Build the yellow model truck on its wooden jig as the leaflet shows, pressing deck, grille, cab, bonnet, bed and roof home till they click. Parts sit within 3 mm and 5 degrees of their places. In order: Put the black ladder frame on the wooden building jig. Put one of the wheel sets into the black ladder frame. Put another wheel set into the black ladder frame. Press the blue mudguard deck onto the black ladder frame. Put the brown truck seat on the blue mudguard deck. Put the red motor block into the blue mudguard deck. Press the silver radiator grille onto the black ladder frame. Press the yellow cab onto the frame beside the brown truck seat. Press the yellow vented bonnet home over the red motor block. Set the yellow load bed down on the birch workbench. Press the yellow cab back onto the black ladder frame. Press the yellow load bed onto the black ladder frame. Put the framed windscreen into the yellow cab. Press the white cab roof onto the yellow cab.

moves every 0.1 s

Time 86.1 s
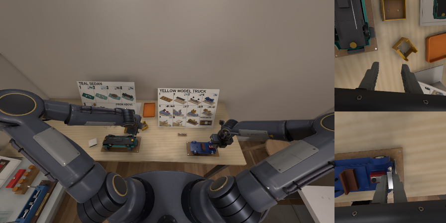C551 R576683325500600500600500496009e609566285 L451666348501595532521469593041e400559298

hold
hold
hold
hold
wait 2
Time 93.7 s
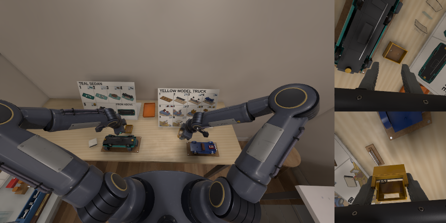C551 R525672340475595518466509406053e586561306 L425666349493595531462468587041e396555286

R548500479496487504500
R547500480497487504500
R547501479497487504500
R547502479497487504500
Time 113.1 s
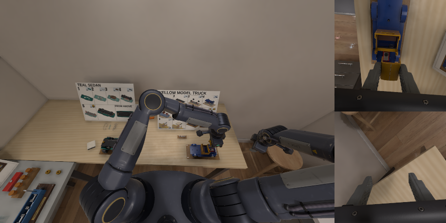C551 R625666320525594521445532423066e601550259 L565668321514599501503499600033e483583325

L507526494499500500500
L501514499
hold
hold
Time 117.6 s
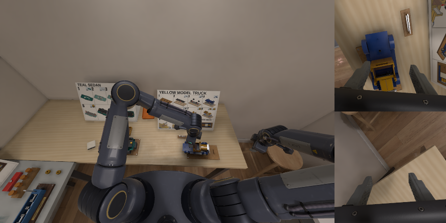C551 R626666320525594521445532423066e601550259 L533669330514598510539485591072e458575330

L442493516508518502500e449485495
L442494516507517503500e450487492
L443494516507517503500e450488488
L443495515506517504500e450490485
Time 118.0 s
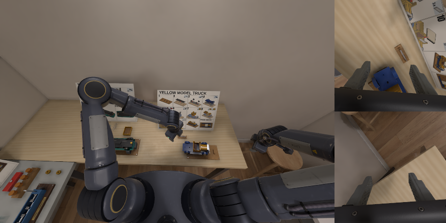C551 R626666320525594521445532423066e602550259 L508666337514597517562478575072e435569326

L442497514505517504500
L440499515503517505500
L441501515501517506500
L442503514499518506500e459503481
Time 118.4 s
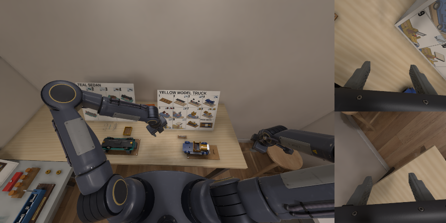C551 R626666320525594521445532423066e602550259 L483666344512598517581481556072e415566317

L443505513498518506500e461507481
L441506514497518506500e465508481
L442506513497518506500e469509482
L443505513497518505500
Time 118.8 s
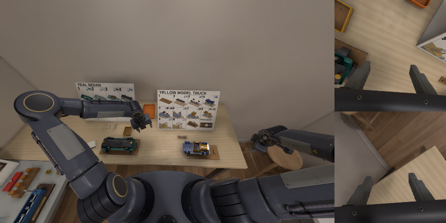C551 R626666320525594521445532423066e602550259 L458669350507599510594490533072e399569309

L442506513496518505500
L441506514496518505500
L442508514496518505500
L446514512496517504500e481520494
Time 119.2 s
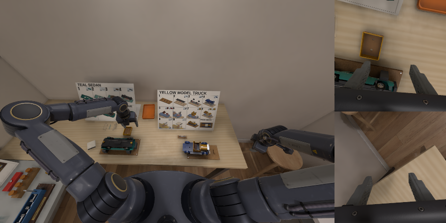C551 R626666320525594521445532423066e602550259 L433673357502600502600498507072e390574303

L454521510497515503500
L471524506498509502500
L488523502499504501500
L499513500
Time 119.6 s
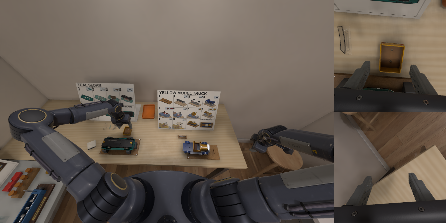C551 R626666320525594521445532423066e602550259 L423683359500600499600500496072e385583303

hold
L500500499
hold
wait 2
L501499499
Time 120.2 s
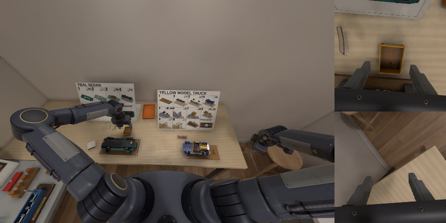C551 R626666320525594521445532423066e602550259 L423683359500600499600500496072e385583304

hold
hold
hold
L501511500501500500500
L501522500
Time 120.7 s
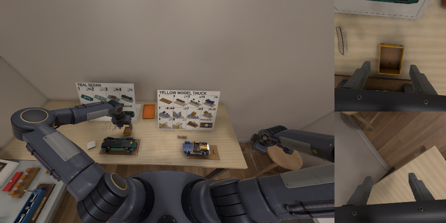C551 R626666320525594521445532423066e602550259 L423685359500600500600500496072e385584305

L501524500
L500518500
L500509499
hold
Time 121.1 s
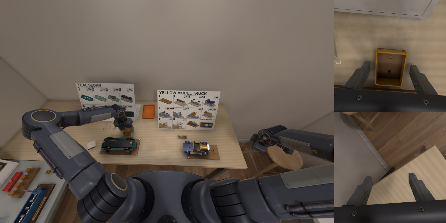C551 R626666320525594521445532423066e602550259 L423693359500600500600500496072e385589307

L500500499
hold
L500499499500500500460
L500499499500500500460
L500499499500500500460
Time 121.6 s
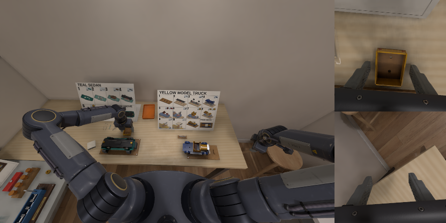C551 R626666320525594521445532423066e602550259 L423693359500600500600500496065e385589307

hold
L500499500500500500460
L500500500501500500490
L500500499501500500490
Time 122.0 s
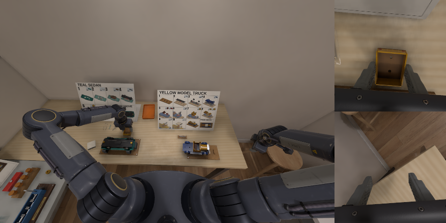C551 R626666320525594521445532423066e602550259 L423693359500600501600500496051e386589307

L500500499500500500490
L500500499
hold
hold
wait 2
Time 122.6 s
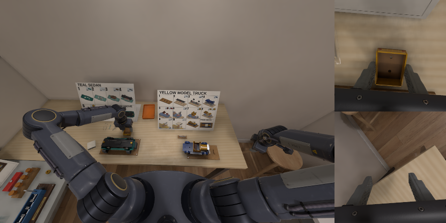C551 R626666320525594521445532423066e602550259 L423693359500600500600500496051e386589308

L500487499
L501472499500498500500e499485491
L506457497501495500500e501475486
L514449495502492499500
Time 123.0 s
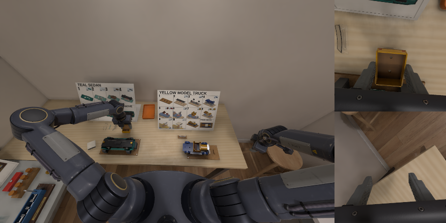C551 R626666320525594521445532423066e602550259 L425679359500600501600500501051e386583304

L530454490503487498500
L545467486504482497500
L555481484505480496500
L557490483505479496500e521485510
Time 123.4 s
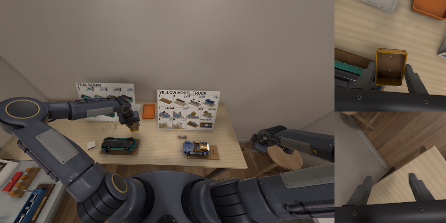C551 R626666320525594521445532423066e602550259 L445667353503600509596495527051e393569302

L559494482505478495500e524488514
L559494482505478494500e528489517
L560494481505478494500e532490519
L558496481503478494500
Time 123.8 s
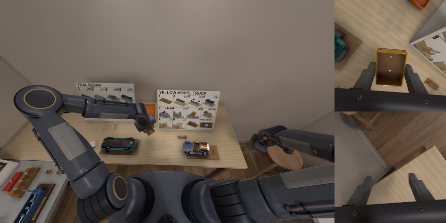C551 R626666320525594521445532423066e602550259 L471665345506598518582485556051e405564309

L558498481501479494500
L559500480499478495500
L558504480497478497500
L557507480495478498500e552512527
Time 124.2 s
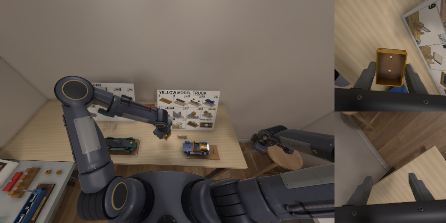C551 R626666320525594521445532423066e601550259 L496666337506598517559483579051e425564320

L557508478493478498500e555516524
L558508478492478499500e556517520
L557509479493479500500e557517514
L557510478493478500500e558518508
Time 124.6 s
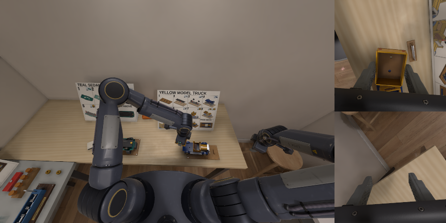C551 R626666320525594521445532423066e601550259 L522670328502600508530492595051e450571328

L555510479494479500500e556519503
L552512480494480501500
L537516486496486501500
L519518492498492500500
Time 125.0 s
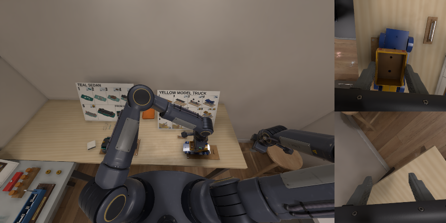C551 R626666321525594521445532423066e601550259 L541674322499600501505499600052e471578328

L507519495
hold
L500511499499500499500
hold
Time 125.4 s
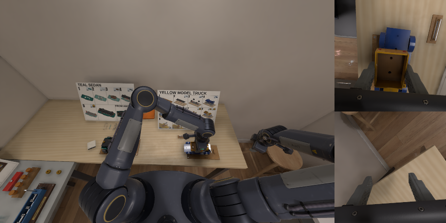C551 R626666321525594521445532423066e602550260 L542675321499600501503499600051e475580328

hold
hold
R488497500500497501510 L500499499
R473494501499494501500 L498486499
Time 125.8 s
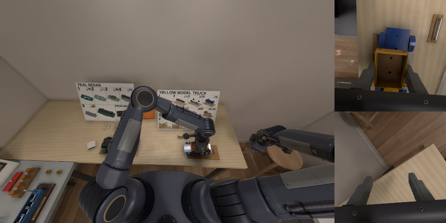C551 R622665321524595522447531421066e601549259 L542674321499600500503500600051e474579328

R456489501498491502500 L486473500501501497500
R444486502498489503500 L471469502504500496500e464474497
R438487502498487504500 L457486504506500495500
R438490502498487505500 L447507504506500494500
